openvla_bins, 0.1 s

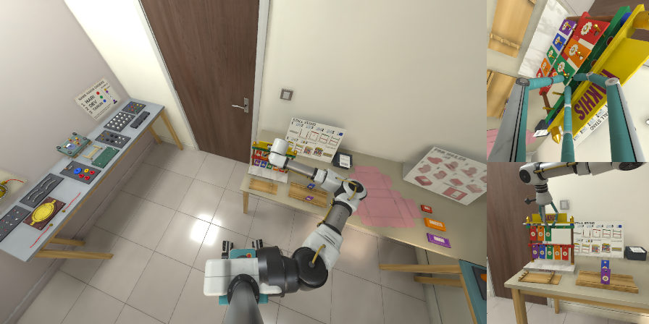R 215 -51 1115, 10 9 99, 21 -97 6, 21, tips 0 -16 199, 18 10 199, -13 7 199. Base. Camera 1195, 0 -53 -85

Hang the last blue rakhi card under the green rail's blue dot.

126 129 124 130 130 128 28 128 128 128 126 127 128 128 128 128 128 128 128
